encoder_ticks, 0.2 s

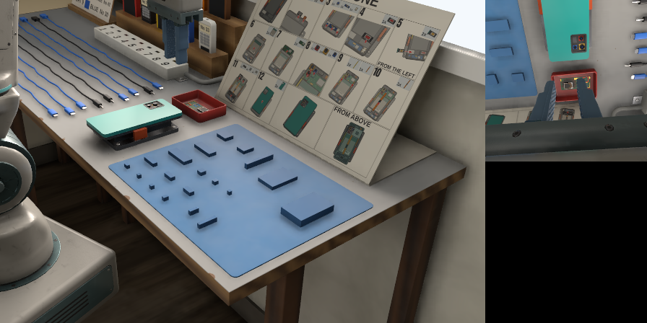R joints 21 5 21 108 -2 67 18, 466 -13 135, 0 0 -100, 31 95 0, 27. Torso joints 388. Camera -329 -668 509, 73 46 -50, 55 -84 3
2289,2106,2282,3282,2026,2806,2252,27,388

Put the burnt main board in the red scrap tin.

done
